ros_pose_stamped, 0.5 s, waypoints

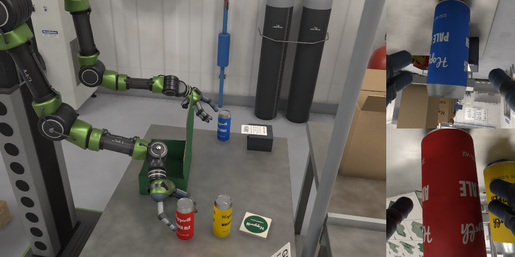R 611 -303 78, 70 -36 -62, 46 89 0, 77, tips 0 -48 145, 12 47 147, -12 46 147. L 609 327 124, 77 -17 -62, 21 98 0, 78, tips 0 48 145, 12 -47 147, -12 -47 146. Base. Camera 797 -1140 943, -16 84 -52, 98 19 1
right_pose: {position: {x: 0.6111, y: -0.3033, z: 0.0778}, orientation: {x: 0.211, y: 0.874, z: -0.105, w: 0.425}}
right_gripper: {position: 0.0773}
right_thumb: {thumb_x: 0.0000, thumb_y: -0.0478, thumb_z: 0.1454}
right_index: {index_x: 0.0115, index_y: 0.0468, index_z: 0.1468}
right_middle: {middle_x: -0.0115, middle_y: 0.0464, middle_z: 0.1467}
left_pose: {position: {x: 0.6093, y: 0.3272, z: 0.1235}, orientation: {x: 0.096, y: 0.894, z: -0.048, w: 0.435}}
left_gripper: {position: 0.0779}
left_thumb: {thumb_x: 0.0000, thumb_y: 0.0484, thumb_z: 0.1453}
left_index: {index_x: 0.0115, index_y: -0.0465, index_z: 0.1466}
left_middle: {middle_x: -0.0115, middle_y: -0.0469, middle_z: 0.1465}
base: {forward: 0.0000, left: 0.0000, turn_left: 0.000}

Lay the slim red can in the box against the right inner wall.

right_pose: {position: {x: 0.6114, y: -0.3031, z: 0.0778}, orientation: {x: 0.211, y: 0.875, z: -0.101, w: 0.425}}
right_gripper: {position: 0.0642}
right_thumb: {thumb_x: 0.0000, thumb_y: -0.0402, thumb_z: 0.1454}
right_index: {index_x: 0.0115, index_y: 0.0394, index_z: 0.1468}
right_middle: {middle_x: -0.0115, middle_y: 0.0390, middle_z: 0.1467}
left_pose: {position: {x: 0.6099, y: 0.3278, z: 0.1237}, orientation: {x: 0.096, y: 0.894, z: -0.048, w: 0.435}}
left_thumb: {thumb_x: 0.0000, thumb_y: 0.0487, thumb_z: 0.1459}
left_index: {index_x: 0.0115, index_y: -0.0472, index_z: 0.1466}
left_middle: {middle_x: -0.0115, middle_y: -0.0470, middle_z: 0.1465}
base: {forward: -0.0001, left: 0.0002, turn_left: 0.000}
